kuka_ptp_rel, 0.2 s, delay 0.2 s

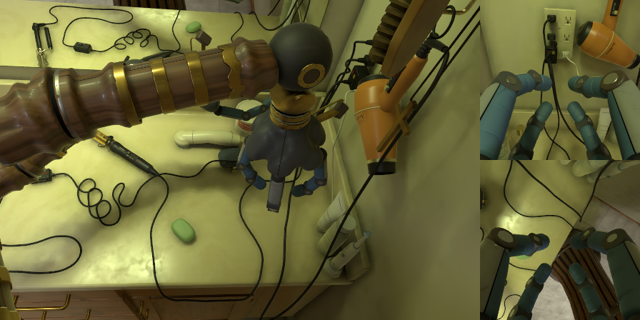R joints -57 85 85 114 -93 -92 121, 610 -247 302, -5 -12 -99, -100 -2 5, 48, tips 0 -34 179, 34 0 179, 0 34 179, -33 1 179. L joints 18 41 -50 80 -78 41 -107, 826 -170 337, 30 -95 1, -64 -20 74, 40, tips 0 30 179, 30 0 179, 0 -30 179, -30 0 179. Torso joints 396. Base. Camera 266 -212 852, 56 8 -82, 28 -96 10

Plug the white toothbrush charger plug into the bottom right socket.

END
